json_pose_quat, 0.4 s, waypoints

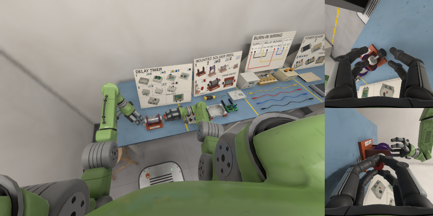R 451 -122 60, 0 99 -14, 0 14 99, 0, tips 19 -3 146, 18 4 146, -18 1 145, -18 -6 147. L 450 84 96, -28 -30 -91, 67 62 -41, 48, tips 18 32 147, 18 -32 147, -18 -32 146, -18 32 147. Base. Head -13 57. Camera 101 -16 746, 53 -12 -84, -22 -98 0
{"right": {"position": [0.451, -0.122, 0.060], "rotation": [0.001, 0.001, -0.755, -0.655], "gripper": 0.000, "thumb": [0.019, -0.003, 0.146], "index": [0.018, 0.004, 0.146], "middle": [-0.018, 0.001, 0.145], "ring": [-0.018, -0.006, 0.147]}, "left": {"position": [0.450, 0.084, 0.096], "rotation": [0.070, -0.391, -0.896, 0.198], "gripper": 0.048, "thumb": [0.018, 0.032, 0.147], "index": [0.018, -0.032, 0.147], "middle": [-0.018, -0.032, 0.146], "ring": [-0.018, 0.032, 0.147]}, "base": [0.000, 0.000, 0.000], "head": [-0.218, 1.001]}

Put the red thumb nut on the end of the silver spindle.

{"right": {"thumb": [0.018, 0.004, 0.142], "index": [0.018, -0.008, 0.141], "middle": [-0.018, -0.008, 0.140], "ring": [-0.018, 0.007, 0.141]}, "left": {"position": [0.450, 0.091, 0.090], "rotation": [0.135, -0.170, -0.928, 0.302], "middle": [-0.018, -0.033, 0.147], "ring": [-0.018, 0.033, 0.147]}}
